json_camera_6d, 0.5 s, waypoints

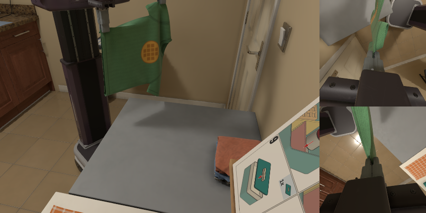R -199 -280 825, 0 84 54, 67 41 -62, 5. L 8 -435 945, -1 84 55, -66 -41 63, 3. Base. Camera 1424, 1 -84 -54
{"right": {"position": [-0.199, -0.280, 0.825], "rotation": [0.746, -0.359, 0.561, 0.666, 0.408, -0.624], "gripper": 0.005}, "left": {"position": [0.008, -0.435, 0.945], "rotation": [-0.749, 0.359, -0.557, -0.662, -0.412, 0.626], "gripper": 0.003}, "base": [0.000, 0.000, 0.000]}

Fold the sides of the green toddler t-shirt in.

{"right": {"position": [-0.192, -0.283, 0.828], "rotation": [0.746, -0.354, 0.565, 0.666, 0.409, -0.624], "gripper": 0.007}, "left": {"position": [0.014, -0.437, 0.950], "rotation": [-0.748, 0.354, -0.561, -0.663, -0.414, 0.624], "gripper": 0.001}, "base": [0.002, -0.027, 0.052]}
